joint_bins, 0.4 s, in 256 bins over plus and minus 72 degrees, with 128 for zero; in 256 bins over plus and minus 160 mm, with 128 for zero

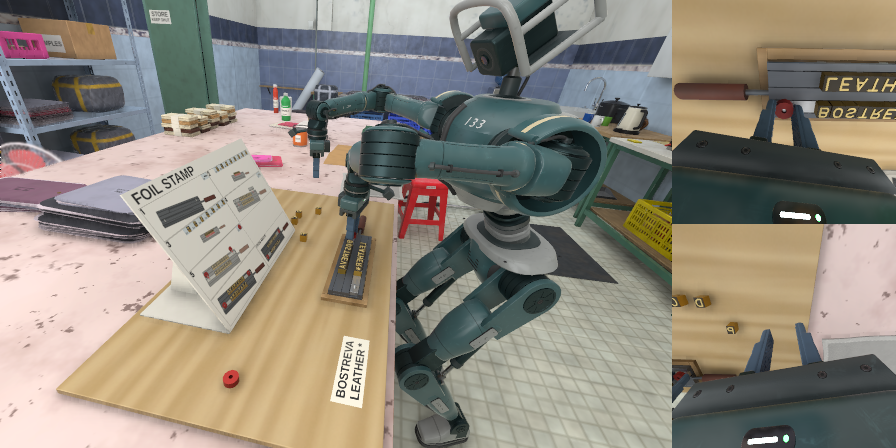R joints 102 62 -105 103 -86 84 40, 452 -321 119, 0 0 -100, 0 -100 0, 32. L joints 96 11 -109 107 -90 71 -112, 352 -19 50, 1 -1 -100, 46 89 0, 23. Torso joints 301. Base. Camera 478 714 480, -9 -87 -48, -100 7 6

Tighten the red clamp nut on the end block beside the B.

128 128 128 128 128 128 128 74 128 128 128 128 128 128 50 30 128 128 128 128
